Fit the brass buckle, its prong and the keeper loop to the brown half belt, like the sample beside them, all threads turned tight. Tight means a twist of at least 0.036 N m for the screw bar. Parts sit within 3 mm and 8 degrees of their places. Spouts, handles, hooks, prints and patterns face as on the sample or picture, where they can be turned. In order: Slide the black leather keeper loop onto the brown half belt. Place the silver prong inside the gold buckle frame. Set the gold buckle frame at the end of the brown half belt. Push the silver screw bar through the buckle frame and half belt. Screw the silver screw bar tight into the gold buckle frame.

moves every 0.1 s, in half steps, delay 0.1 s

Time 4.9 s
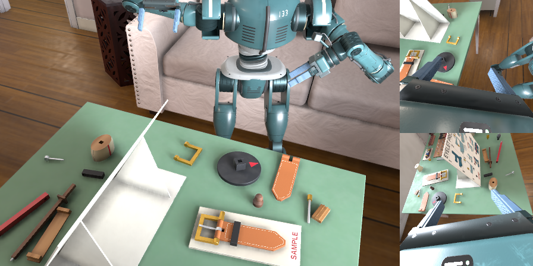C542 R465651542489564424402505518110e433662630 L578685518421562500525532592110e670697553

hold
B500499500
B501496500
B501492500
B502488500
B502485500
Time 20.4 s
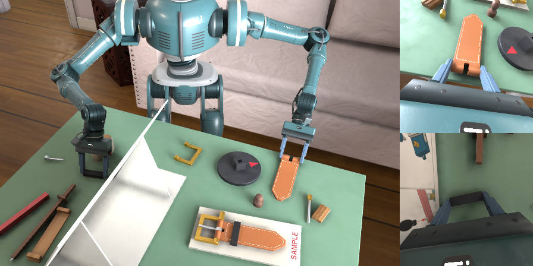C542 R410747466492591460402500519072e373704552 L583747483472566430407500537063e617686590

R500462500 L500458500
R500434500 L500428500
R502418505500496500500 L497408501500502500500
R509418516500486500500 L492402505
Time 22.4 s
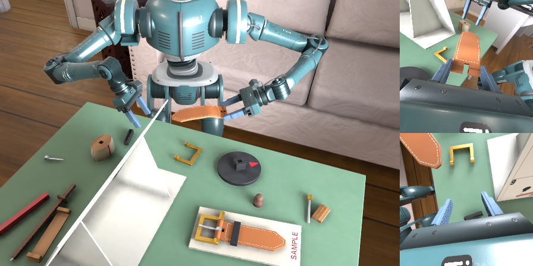C542 R453719506544589487473500404067e369698553 L521719516409539491490500599063e615691582

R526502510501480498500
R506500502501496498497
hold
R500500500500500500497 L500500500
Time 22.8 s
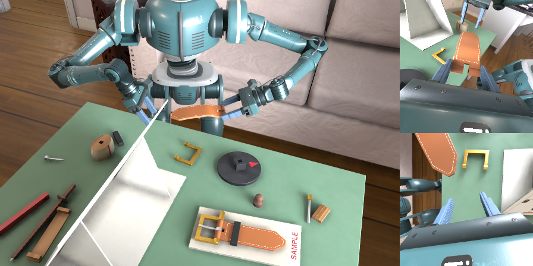C542 R458719509546589494486501401061e373699548 L520718516408539492491500600063e614692582

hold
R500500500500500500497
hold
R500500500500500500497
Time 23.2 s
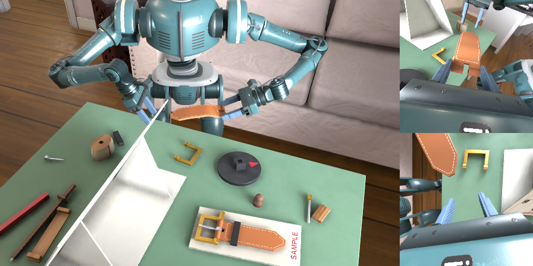C542 R458719509546589494486501401055e373700548 L520719516408539492491500600063e614692582

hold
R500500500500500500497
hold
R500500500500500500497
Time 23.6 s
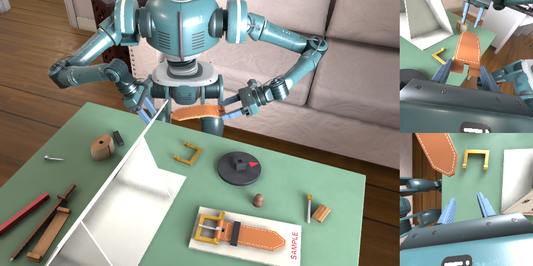C542 R458719509546589494486501401049e373700548 L520719516408539492491500600063e614692582

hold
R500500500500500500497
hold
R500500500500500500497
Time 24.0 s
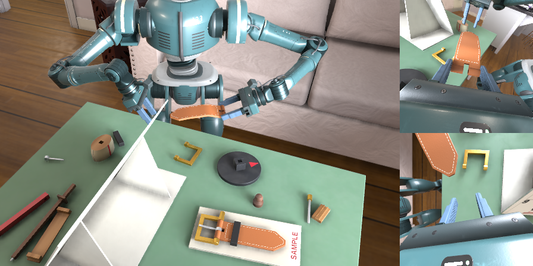C542 R458719509546589494486501401043e373700548 L520719516408539492491500600063e614692582

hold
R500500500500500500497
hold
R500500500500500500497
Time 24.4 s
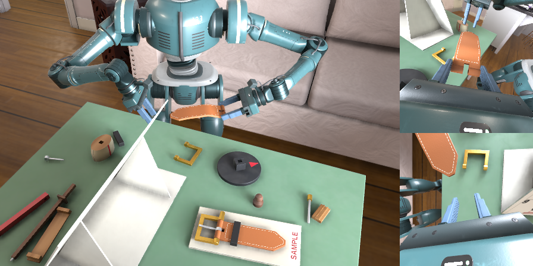C542 R458719509546589494486501401037e373700548 L520719516408539492491500600063e614692582

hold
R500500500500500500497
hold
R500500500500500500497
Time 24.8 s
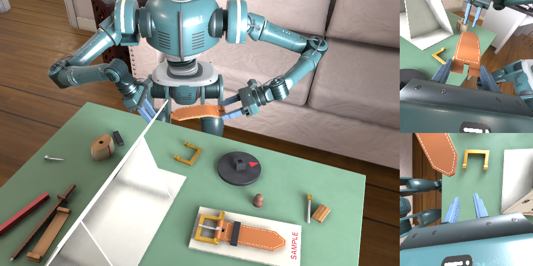C542 R458719509546589494486501401031e373700548 L520719516408539492491500600063e614692582

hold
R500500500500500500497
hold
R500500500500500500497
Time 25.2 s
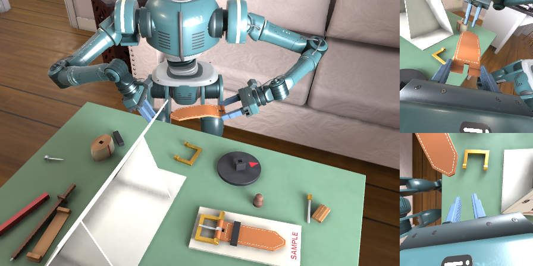C542 R458719509546589494486501401025e373700548 L520719516408539492491500600063e614692582

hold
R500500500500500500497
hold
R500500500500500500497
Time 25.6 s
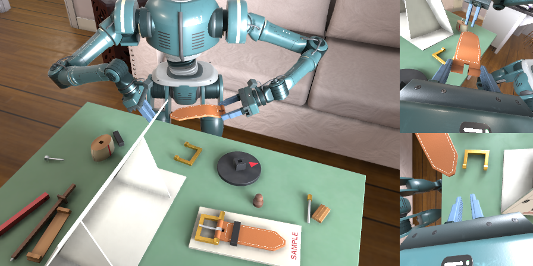C542 R458719509546589494486501401019e373700548 L520719516408539492491500600063e614692582

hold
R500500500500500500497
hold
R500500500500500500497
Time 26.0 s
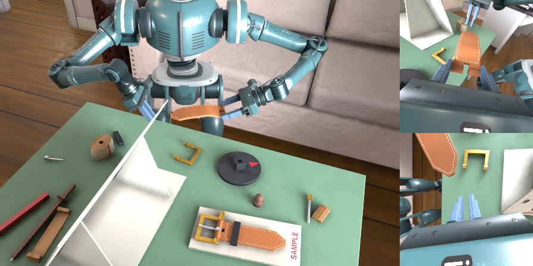C542 R458719509546589494486501401013e373700548 L520719516408539492491500600063e614692582

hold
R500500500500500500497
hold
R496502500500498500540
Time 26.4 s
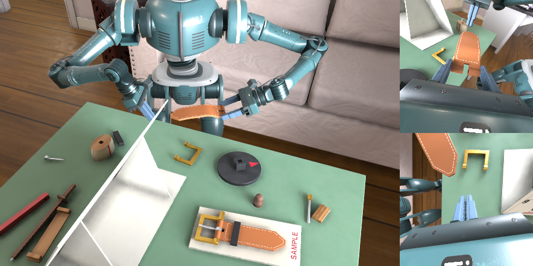C542 R458719509546589494486501401004e373700548 L520719516408539492491500600063e614692582

R482506502499492502540
R463512503499482504540
R438522505498468506540
R416530507500458506540
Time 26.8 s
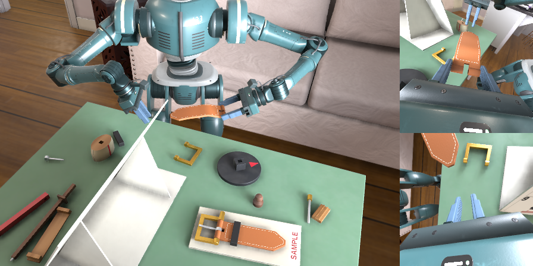C542 R453721509545589498496500400027e371699550 L520719516408539492491500600063e614692582

R404534507499450508540
R403536509498448510540
R414534509497452508540
R430534506498462506532
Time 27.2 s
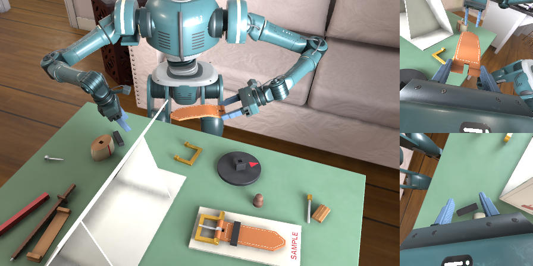C542 R432729511538592513532500405063e364696559 L520719516408539492491500600063e614692582

R458538504499476504500
R482540502499488504500
R496532500
R500522500
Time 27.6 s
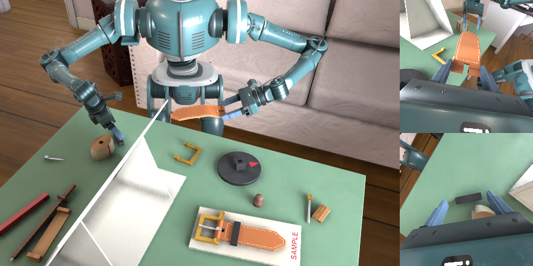C542 R424737512533593517547500412090e362696562 L520719516408539492491500600063e614692582

R500510500500498500500
hold
hold
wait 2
R503512499500502500500
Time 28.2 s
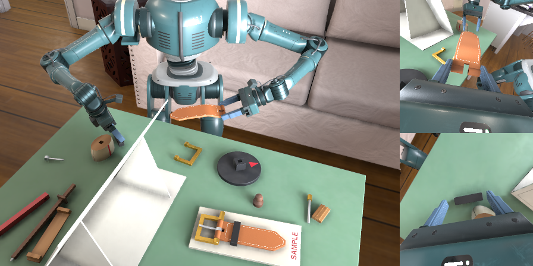C542 R424739512533593518548500412090e362697563 L520719516408539492491500600063e614692582

R503526497500504500500
R501532496
R501530498
R500524500
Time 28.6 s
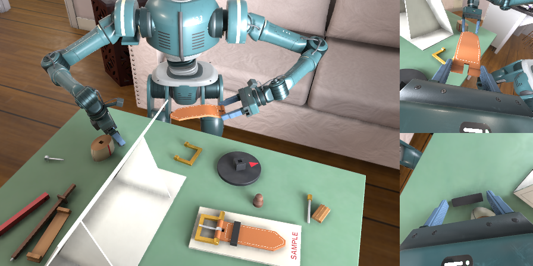C542 R425743511533593517546500411090e363699563 L520719516408539492491500600063e614692582

R499516502
R500508500
hold
hold
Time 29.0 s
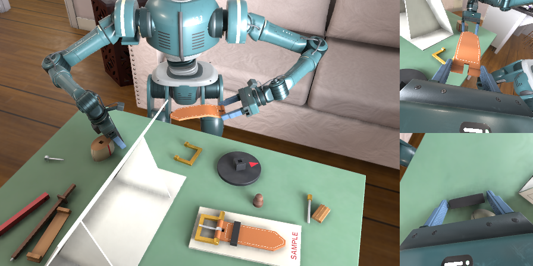C542 R425747511533593517546500411090e363700563 L520719516408539492491500600063e614692582

R500500500500500500497
hold
R500500500500500500497
hold
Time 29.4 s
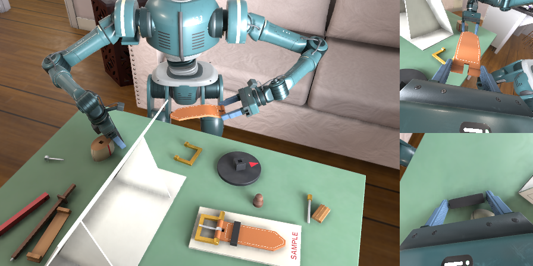C542 R425747511533593517546500411087e363700563 L520719516408539492491500600063e614692582

R500500500500500500497
hold
R500500500500500500497
hold
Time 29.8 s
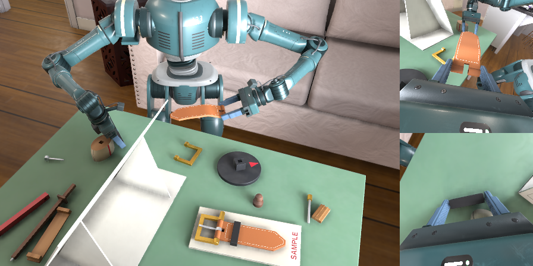C542 R425747511533593517546500411081e363700563 L520719516408539492491500600063e614692582

R500500500500500500497
hold
R500500500500500500497
hold
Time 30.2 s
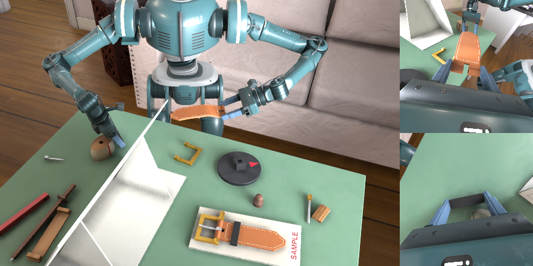C542 R425747511533593517546500411074e363700563 L520719516408539492491500600063e614692582

R500500500500500500497
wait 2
R504482501500504500497
R508462503501508498500
R518440504501512498500
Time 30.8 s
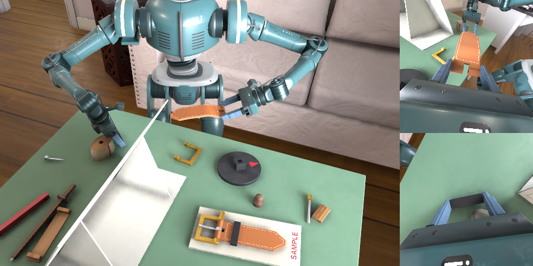C542 R425746511533593517545500411071e363700563 L520719516408539492491500600063e614692582

R532430505503518497500
R563434504501522496500
R593450502501522496500
R606460501502522494500
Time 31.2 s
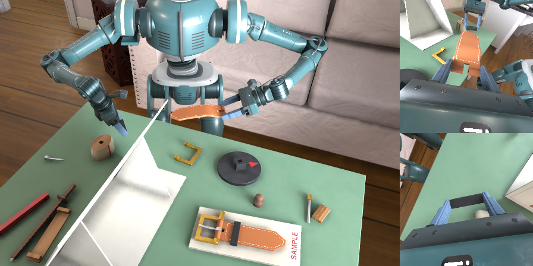C542 R433732512537592513533500406071e363697560 L520719517408539492491500600063e614692582

R606464501502522494500
R596468499501520496500
R584472499500518496500
R566478499500514496500
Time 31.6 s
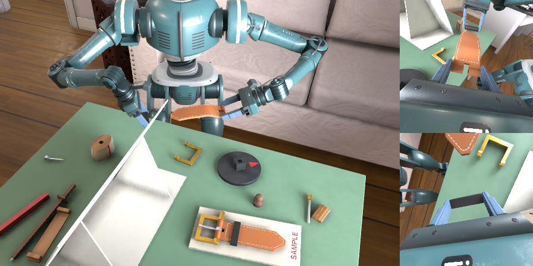C542 R455724512541591508518500402071e374700548 L520719516408539492491500600063e614692582

R549484499501510498500
R534488500501508498500
R522492499
R511496500
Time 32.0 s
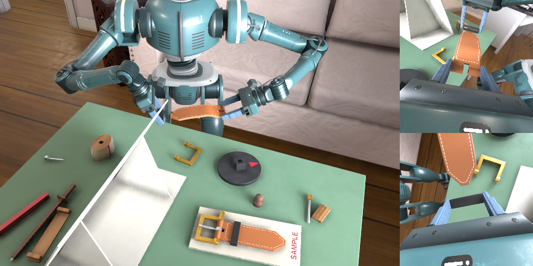C542 R467720512543590504509500400071e381701541 L520719516408539492491500600063e614692582

hold
hold
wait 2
R504502501501502496500
R508504501501502492500
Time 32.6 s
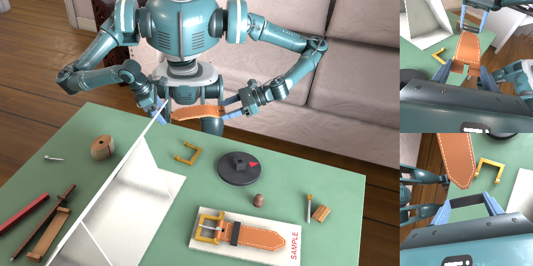C542 R468720512544590504509500400071e382701541 L520719516408539492491500600063e614692582

R509504499502500490500
R510504497500500489500
R510504497502500490500
R509502499501500492500
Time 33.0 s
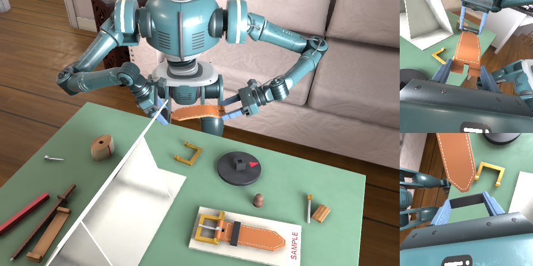C542 R470720512550587504508500400071e382703542 L520719516408539492491500600063e614692582

R511500500
R515498501
R518498502
R518498502
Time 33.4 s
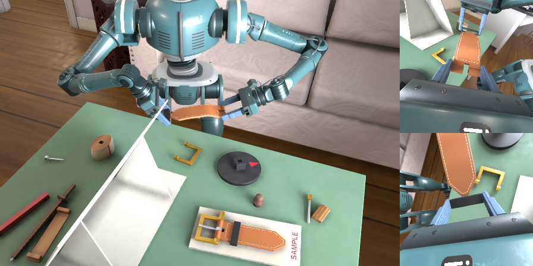C542 R473721512553585505508500400071e383704542 L520719516408539492491500600063e614692582

R516496502
R516496502
R516496502
R519496501
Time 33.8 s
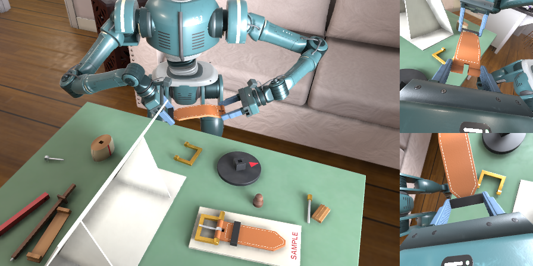C542 R476720512553585505508500400071e385704540 L520719516408539492491500600063e614692582

R521496501
R523496502
R535490504499500508500
R549482505498500516500
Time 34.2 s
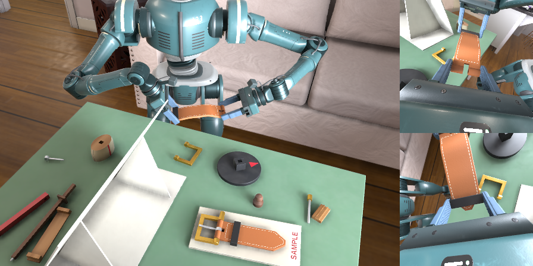C542 R481719512552585505508500400071e389704538 L520719516408539492491500600063e614692582

R563480504497500525500
R566482505497500531500
R564488505496500533507
R558496504498500529500
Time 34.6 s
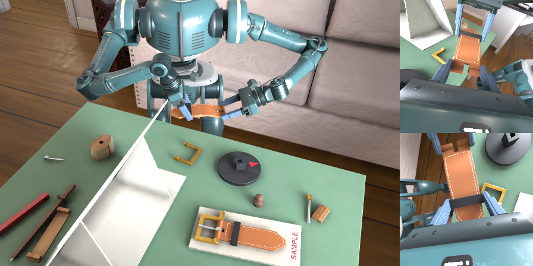C542 R493715514537593503508500400073e406696527 L520719516408539492491500600063e614692582

R545500504499500521507
R528500504499500515500e545470489
R514500503e517478494
R504500500500500500507
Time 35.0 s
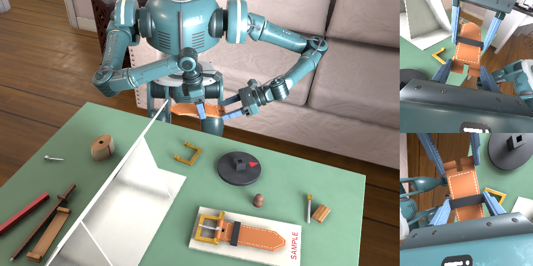C542 R503715515519598502508501400074e423688522 L520719516408539492491500600063e614692582

hold
hold
hold
R504498500500498506500
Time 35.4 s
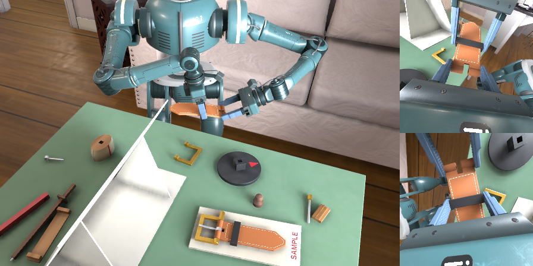C542 R504715515519598502508500400074e423687521 L520719516408539492491500600063e614692582

R507498498498498512500e524470494
R513502500498498510500
R516504502e514478497
R518506502
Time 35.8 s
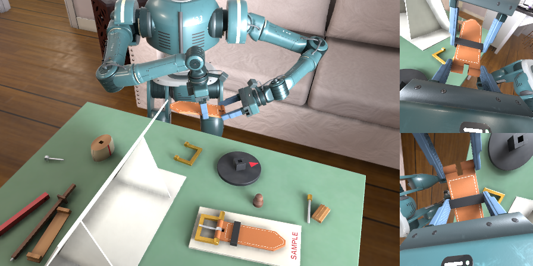C542 R506715514513599501509500400074e427683521 L520718516408539492491500600063e614692582

R519504501
R518504502
R512502502
hold
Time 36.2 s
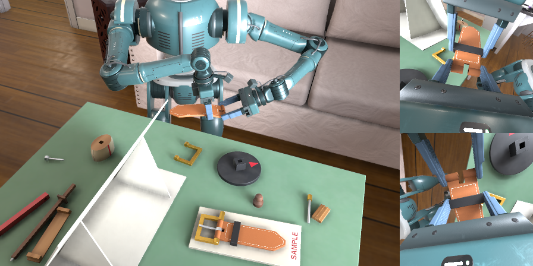C542 R510716515513599502509500400074e430682520 L520719516408539492491500600063e614692582

R502500501500500500511
hold
R500500500
hold
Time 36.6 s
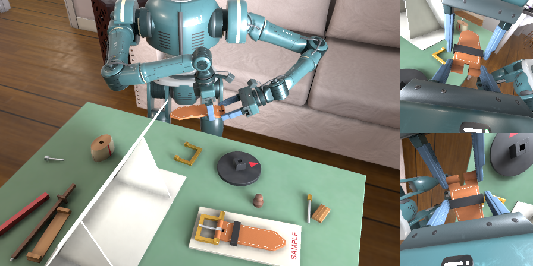C542 R510716515513599502509500400085e431682520 L520719516408539492491500600063e614692582

hold
hold
R494482500
R482466498
R461460496501500498500
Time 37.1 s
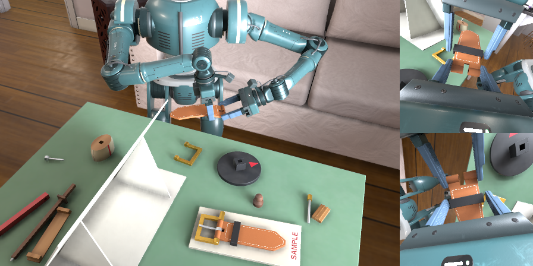C542 R510715515513599502509500400085e430681520 L520719516408539492491500600063e614692582

R436464494500502496497e432470499 L503500497500498500500
R410482495500502494500e400478506 L523500479500488500500
R391502494502504494497e382504518 L548502458500478500500
R383510493502504494500e378522532 L569504440500470500500
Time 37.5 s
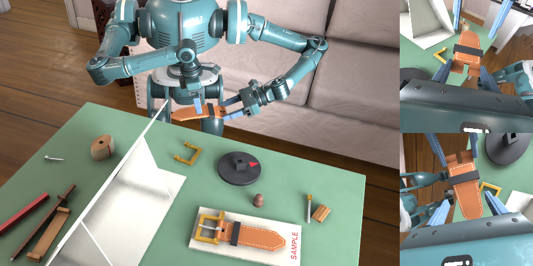C542 R496708514516599501508500400082e416676520 L522719515409539488487500599063e615691583

R381512492500504494497e384526543 L579504429501464498500
R383514493500504494500e382522555 L588508424501460498500
R383514493501502492497e388516565 L593510421501458498500
R383512493501502492500e396512575 L594512418501456496500
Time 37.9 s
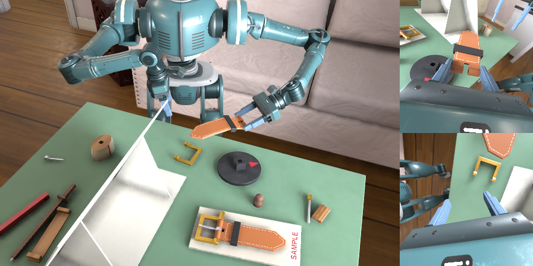C542 R471710512522598501505500400076e390681530 L539720500415540465462500593063e617685586

R383512493502504494497e404510582 L594514418501456496500
R383512493502504494500 L591516421503458497500
R384512491500504494497 L587518426503460497500
R385516488500504494500 L581522432504464495500
